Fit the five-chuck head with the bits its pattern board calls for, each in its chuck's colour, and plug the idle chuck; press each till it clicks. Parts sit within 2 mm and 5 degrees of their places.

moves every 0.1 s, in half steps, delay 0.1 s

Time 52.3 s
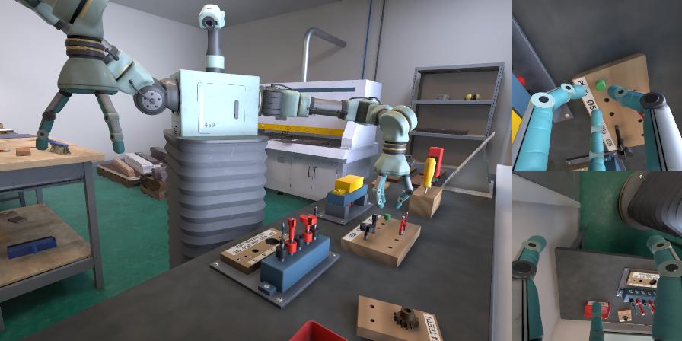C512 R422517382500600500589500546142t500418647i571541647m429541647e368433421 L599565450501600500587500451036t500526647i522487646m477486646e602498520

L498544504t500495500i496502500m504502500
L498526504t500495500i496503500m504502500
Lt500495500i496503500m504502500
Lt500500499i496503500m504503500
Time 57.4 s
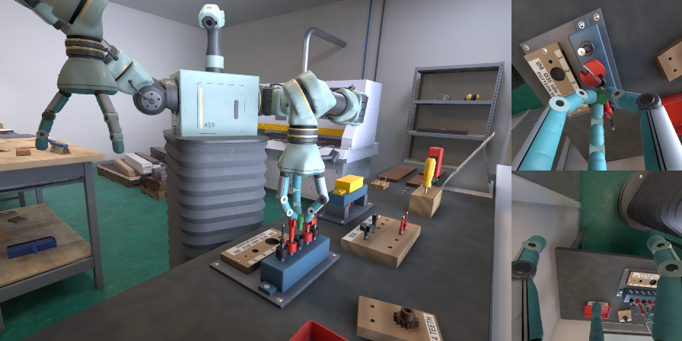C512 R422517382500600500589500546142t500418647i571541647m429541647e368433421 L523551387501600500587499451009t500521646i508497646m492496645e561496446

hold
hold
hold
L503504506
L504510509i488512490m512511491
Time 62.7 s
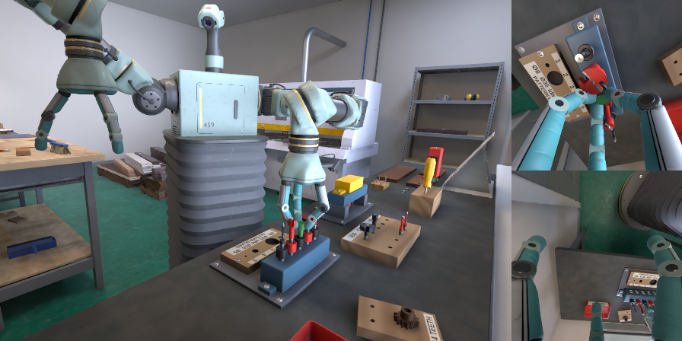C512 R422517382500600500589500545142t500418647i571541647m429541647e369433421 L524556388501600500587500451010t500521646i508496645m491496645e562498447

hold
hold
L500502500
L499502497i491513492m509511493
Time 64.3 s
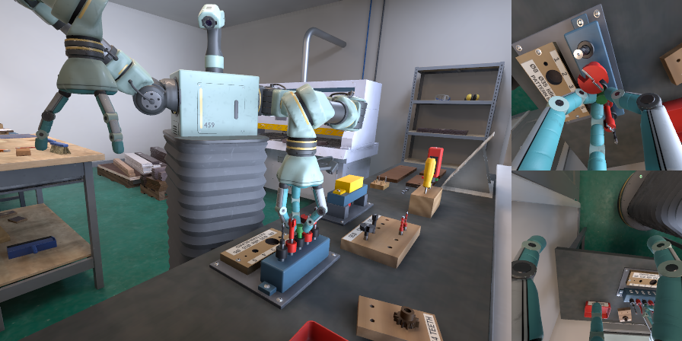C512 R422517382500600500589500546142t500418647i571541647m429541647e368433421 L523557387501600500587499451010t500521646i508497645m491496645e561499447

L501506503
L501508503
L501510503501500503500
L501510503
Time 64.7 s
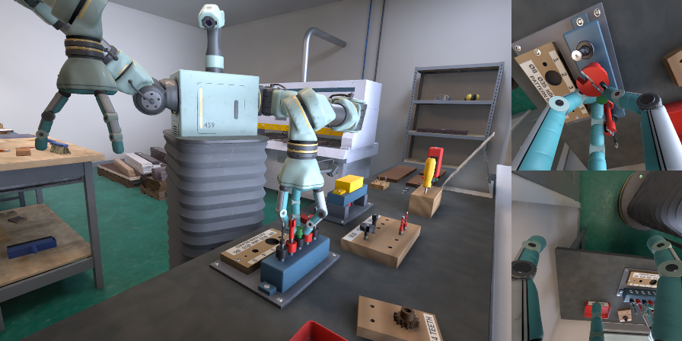C512 R422517382500600500589500546142t500418647i571541647m429541647e368433421 L523559387500600501587501451010t500521646i508497645m491496645e561501447

L498508504501500503500
L498508504501500503500
L500508504503500504500
hold
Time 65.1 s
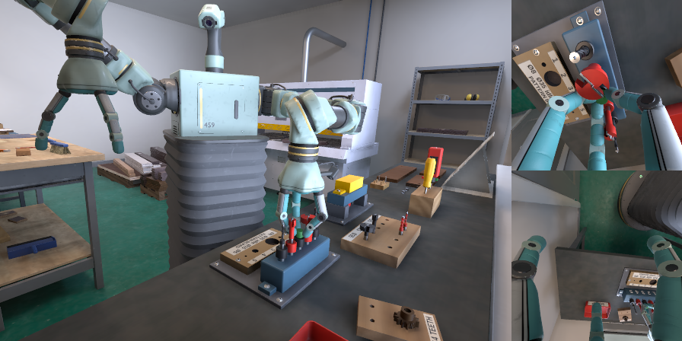C512 R422517382500600500589500546142t500418647i571541647m429541647e368433421 L523560387499600501587502451010t500521646i509497645m491496645e561501447

L500510504
L500510504502500501500
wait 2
L502508505
hold
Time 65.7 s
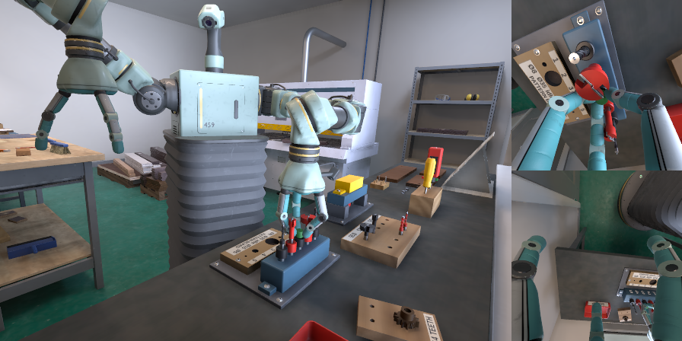C512 R422517382500600500589500545142t500418647i571541647m429541647e368433421 L523560387498600502587503451010t500521646i509497645m492496645e561502447

L501498503500500500500i490512493m508511494
hold
hold
hold
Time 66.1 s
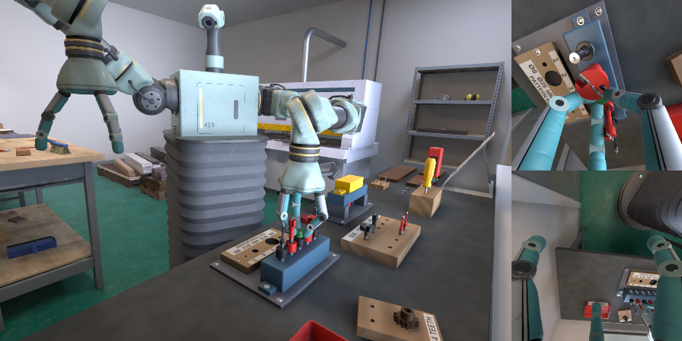C512 R422517382500600500589500545142t500418647i571541647m429541647e368433421 L523560387498600502587503451010t500521646i509497646m491496646e561501447

hold
L501508503t500476487i486514489m511513491
L501516503t500472484i481516484m517516486
L501524503t500472483i480517483m518517485
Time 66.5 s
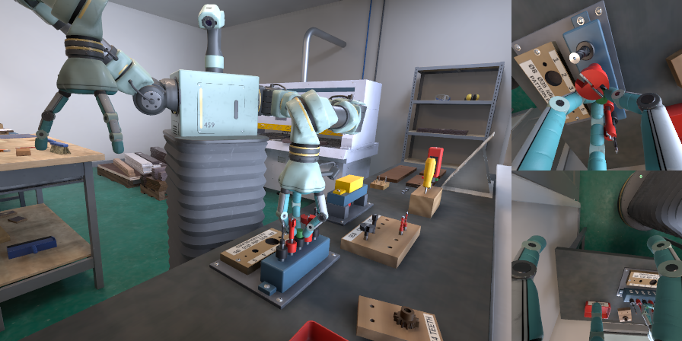C512 R422517382500600500589500546142t500418647i571541647m429541647e368433421 L523560387498600502587503451010t500521646i509497646m491496646e561501447

L501530503t500475485
L501530503
Lt500478489i474514479m525514480
hold
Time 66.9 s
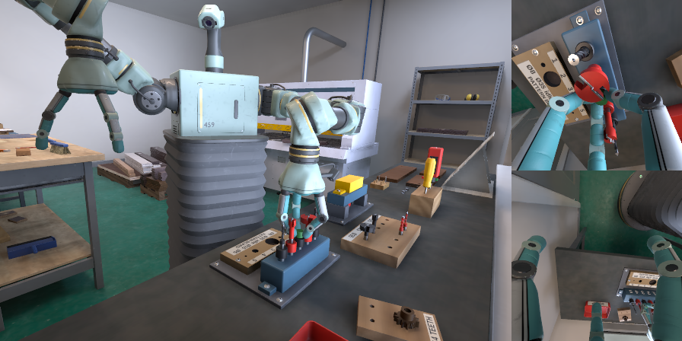C512 R422516383500600500589500546142t500418647i571541647m429541647e369433420 L523561387498600501587502451008t500520645i508497645m492496645e560502447

hold
L501518503t500489496i486508492m513508492
L501508503t500501500i500501500m500501500
L501500503t500502500i501500500m498500500
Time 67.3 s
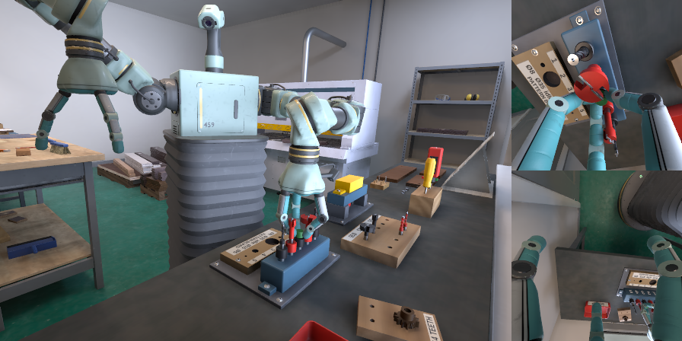C512 R422517382500600500589500545142t500418647i571541647m429541647e369433420 L523561387498600501587502451010t500521645i508496645m493495644e560502447

L501490503t500503500i502499500m497499500
L501464503t500503500i502499500m496499500
L502436505t500508500i510494500m488494501
L499406511t500517501i523487500m480489502
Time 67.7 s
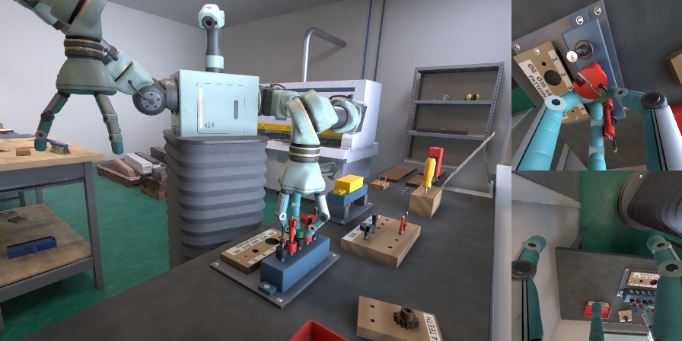C512 R422517382500600500589500545142t500418647i571541647m429541647e368433421 L523557387498600502587503451020t500526645i512493646m488493645e561499447

L492388519t500524502i527484501m474485502
L481386540t500518501m479488501
L467394562t500508500
L460408580t500499500
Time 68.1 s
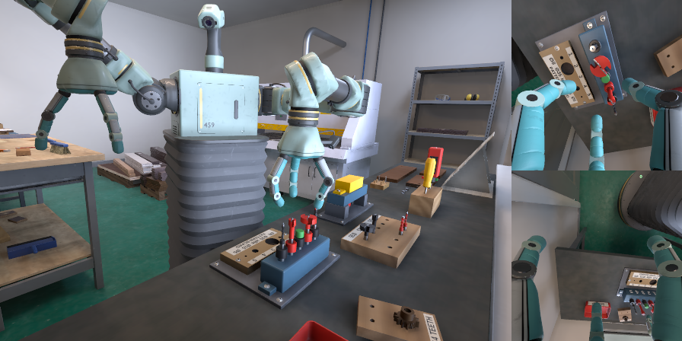C512 R422517382500600500589500545142t500418647i571541647m429541647e368433421 L521541391498600502587503451072t500548647i537479647m464479647e562490447

L456420588t500497500
L462434580
L471448564
L482468538
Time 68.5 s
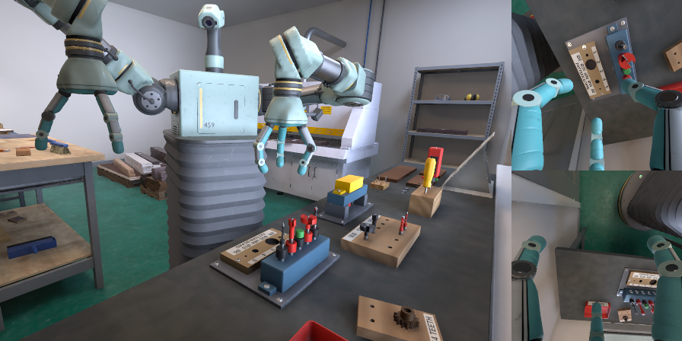C512 R422517382500600500589500545142t500418647i571541647m429541647e368433421 L514527405498600501587502451074t500546647i539477647m461477646e566481451

L491484520
hold
hold
L501498503
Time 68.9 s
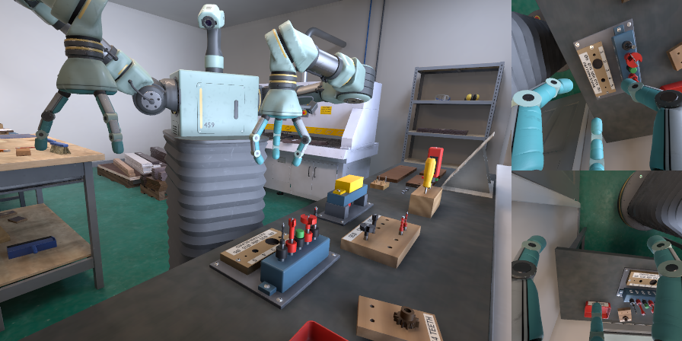C512 R422517382500600500589500545142t500418647i571541647m429541647e368433421 L512525407498600502587503451074t500546647i539477647m461477646e566480451

hold
hold
hold
hold
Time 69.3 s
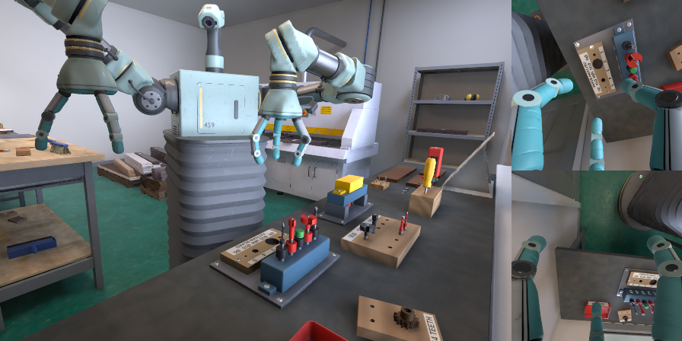C512 R422517382500600500589500546142t500418647i571541647m429541647e368433421 L512525407498600502587503451074t500546647i539477647m461477646e566480451

hold
hold
hold
hold
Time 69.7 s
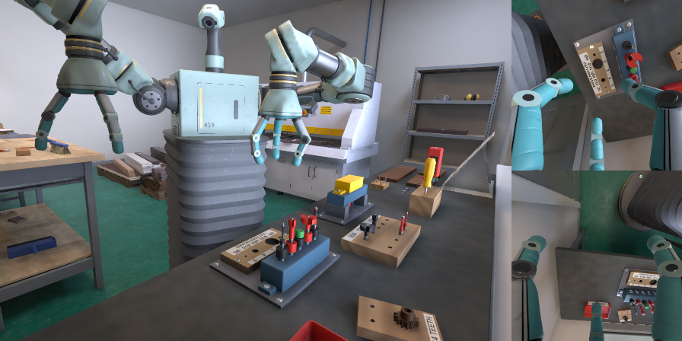C512 R422517382500600500589500546142t500418647i571541647m429541647e368433421 L512525407498600502587503451074t500546647i539477647m461477646e566480451

done
